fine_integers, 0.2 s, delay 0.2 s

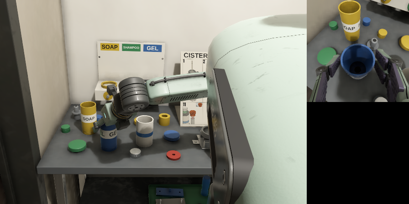R 593 454 83, 54 45 -71, 64 -77 0, 72. Camera -146 216 518, 90 11 -41, 14 -99 4
59347,45435,8346,-25253,-9210,-10395,7226

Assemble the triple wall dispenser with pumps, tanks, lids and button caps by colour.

59394,45452,8322,-25252,-9209,-10394,4021
